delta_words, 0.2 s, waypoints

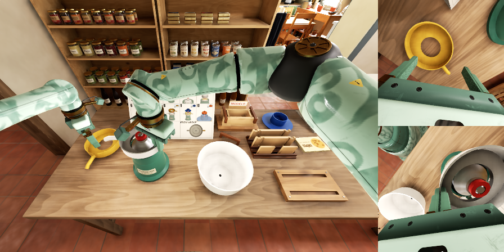R -98 380 275, 0 100 0, -87 0 50, 2. L -404 458 389, 0 100 0, 56 0 -83, 110. Base. Head 0 46. Camera 580, 0 72 70, 100 0 0

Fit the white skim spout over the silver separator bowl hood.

R left 3 down 2 away 1 tipnear 1 ccw 1 tipright 1 close 2 L right 0 open 1 B500500500
